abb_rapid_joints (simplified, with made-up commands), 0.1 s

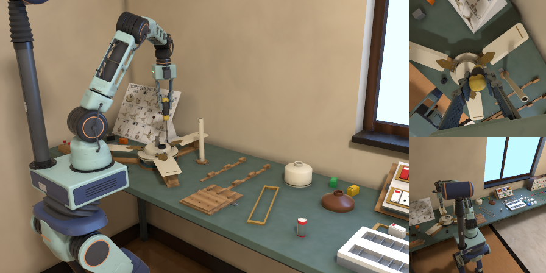R joints 11 31 43 85 -20 72 -33, 529 170 257, 0 3 -100, 92 -40 -1, 31. Torso joints 322. Base. Camera -651 -1167 689, 69 65 -31, 67 -74 -3
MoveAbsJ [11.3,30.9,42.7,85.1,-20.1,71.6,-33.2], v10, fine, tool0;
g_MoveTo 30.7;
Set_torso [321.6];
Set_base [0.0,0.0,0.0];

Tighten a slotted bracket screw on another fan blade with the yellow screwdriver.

MoveAbsJ [7.0,28.3,36.0,86.4,-16.8,69.4,-7.7], v300, fine, tool0;
g_MoveTo 21.8;
